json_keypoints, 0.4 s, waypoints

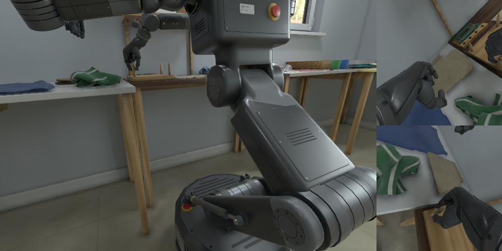R 431 298 847, 0 0 -100, 64 77 0, 9, tips 14 29 124, 16 60 126, 7 45 63, -10 43 56, -22 42 51. L 448 501 972, 0 0 -100, -98 17 0, 20, tips 16 -22 107, 17 -72 107, 6 -44 74, -10 -40 66, -21 -39 60. Base. Camera -510 427 848, 87 -38 -32, -41 -91 -3
{"right": {"points": [431.2, 297.6, 966.8, 422.0, 286.8, 846.8, 440.4, 309.0, 846.9], "thumb": [14.3, 28.5, 124.2], "index": [16.4, 60.2, 125.9], "middle": [6.6, 44.6, 63.0], "ring": [-9.9, 43.1, 55.7], "little": [-22.2, 41.6, 50.6]}, "left": {"points": [447.8, 501.1, 1091.9, 428.0, 504.7, 971.9, 467.8, 497.6, 971.9], "thumb": [16.4, -22.3, 106.6], "index": [16.8, -71.7, 107.3], "middle": [6.2, -43.6, 73.9], "ring": [-9.6, -39.9, 66.0], "little": [-21.4, -38.7, 59.9]}, "base": [0.0, 0.0, 0.000]}

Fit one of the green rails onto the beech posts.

{"right": {"points": [431.2, 297.5, 966.7, 419.2, 283.5, 846.7, 443.1, 312.3, 846.8], "thumb": [14.4, 25.0, 124.2], "index": [15.8, 69.5, 125.4], "middle": [6.6, 43.4, 72.5], "ring": [-9.8, 40.5, 63.5], "little": [-21.4, 39.4, 56.5]}, "left": {"points": [447.4, 501.1, 1092.0, 427.7, 504.6, 972.0, 467.3, 497.6, 972.1], "thumb": [16.6, -22.5, 106.8], "index": [16.4, -71.8, 107.1], "middle": [6.2, -43.3, 72.5], "ring": [-9.6, -39.9, 65.5], "little": [-21.3, -38.7, 60.0]}, "base": [-0.1, -0.2, 0.000]}
